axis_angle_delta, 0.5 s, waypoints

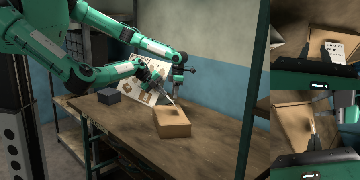R 626 220 189, 65 27 -71, 66 28 70, 0. L 665 321 146, -8 -9 -99, 37 -93 5, 35. Base. Camera 849 -1007 669, -28 90 -35, 96 29 -1

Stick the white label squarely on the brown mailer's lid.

right position: 2.3 -0.4 -2.7; rotation: 0.14 -0.70 -0.70 0.4; gripper: 0.0
left position: 0.0 0.0 0.0; rotation: 0.36 0.50 -0.79 0.1
base: 0.0 0.0 0.0
